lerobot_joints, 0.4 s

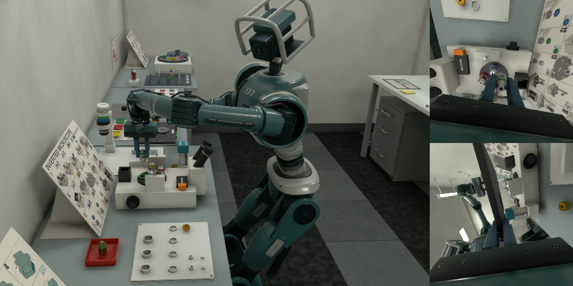R joints 11 58 -13 78 148 -92 -7, 400 -315 182, 2 100 -1, 1 -1 -100, 10. L joints 102 17 -104 82 104 -82 144, 496 45 205, -2 0 -100, 99 -15 -2, 23. Torso joints 380. Base. Camera 367 1456 847, -8 -92 -39, -100 8 3
{"right_j1.pos": 10.5, "right_j2.pos": 57.8, "right_j3.pos": -13.3, "right_j4.pos": 77.9, "right_j5.pos": 148.2, "right_j6.pos": -91.9, "right_j7.pos": -7.5, "right_grip.pos": 9, "left_j1.pos": 102.2, "left_j2.pos": 17.2, "left_j3.pos": -104.0, "left_j4.pos": 82.5, "left_j5.pos": 104.0, "left_j6.pos": -81.8, "left_j7.pos": 143.9, "left_grip.pos": 21, "t1.pos": 379.7, "forward.pos": 0.0, "left.pos": 0.0, "turn_left.pos": 0.0}

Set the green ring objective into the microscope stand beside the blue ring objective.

{"right_j1.pos": 10.2, "right_j2.pos": 57.1, "right_j3.pos": -13.0, "right_j4.pos": 77.4, "right_j5.pos": 149.1, "right_j6.pos": -92.4, "right_j7.pos": -8.6, "right_grip.pos": 0, "left_j1.pos": 97.7, "left_j2.pos": 7.8, "left_j3.pos": -105.4, "left_j4.pos": 73.2, "left_j5.pos": 102.4, "left_j6.pos": -78.6, "left_j7.pos": 144.1, "left_grip.pos": 12, "t1.pos": 381.3, "forward.pos": -0.2, "left.pos": 0.0, "turn_left.pos": 0.0}
